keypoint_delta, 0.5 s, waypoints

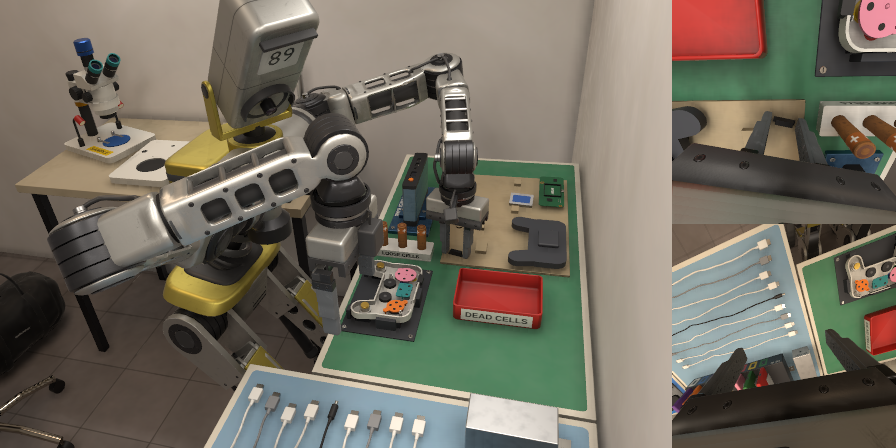R -26 491 588, 0 100 0, 39 0 92, 110. L 180 717 976, 0 100 0, -86 0 51, 34. Base. Camera 738, -5 54 84, 100 9 0

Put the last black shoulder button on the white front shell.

R500500500 L500501500512499493488499508 B500500500
